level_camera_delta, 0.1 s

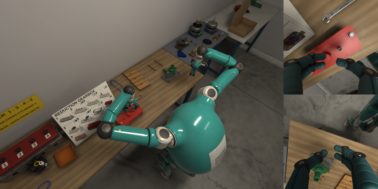R 444 991 946, -1 100 1, -42 0 -91, 16, tips 0 -17 146, 12 16 147, -12 16 146. L -65 1078 639, 0 100 -1, 99 0 10, 23, tips 0 21 129, 12 -18 130, -12 -19 131. Base. Camera 1195, 2 81 59, 100 -2 0

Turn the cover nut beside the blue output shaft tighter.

R500500500500500500501t500500500i500501500m500501500 L532507543501504500499t500500500i500500500m500500500 B500500500
